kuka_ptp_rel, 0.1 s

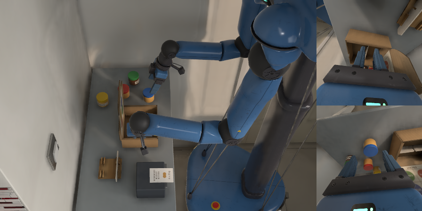R joints -13 -10 111 -2 -82 4, 440 -136 97, 33 5 -94, -16 99 0, 75. L joints 1 2 99 22 -96 -81, 467 142 104, 9 -37 -92, 99 14 4, 26. Torso joints 783. Base. Camera 317 959 1370, 5 -61 -79, -100 -9 0

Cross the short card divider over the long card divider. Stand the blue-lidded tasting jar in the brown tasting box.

R: PTP_REL {A1 -0.33, A2 0.50, A3 -0.59, A4 -0.07, A5 -0.10, A6 0.06}
L: PTP_REL {A1 3.28, A2 2.35, A3 -3.35, A4 0.15, A5 -0.33, A6 -3.38}
